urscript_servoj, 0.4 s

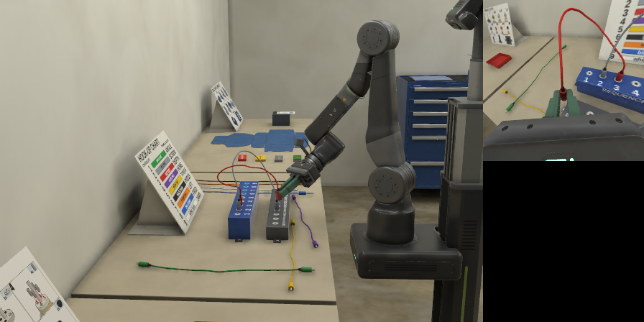R joints 28 15 125 86 50 -122, 397 5 950, 70 48 -52, 50 -86 -12, 13. Torso joints 406. Base. Camera 369 1689 1487, 9 -96 -25, -100 -8 -2
servoj([0.4963, 0.2568, 2.1750, 1.5051, 0.8644, -2.1330])
rq_move(226)
set_torso([0.406])
set_base([0.000, 0.000, 0.0000])

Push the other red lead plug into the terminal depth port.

servoj([0.6735, 0.5544, 2.2024, 1.6257, 0.9728, -2.6811])
rq_move(254)
set_base([0.000, 0.000, -0.0002])
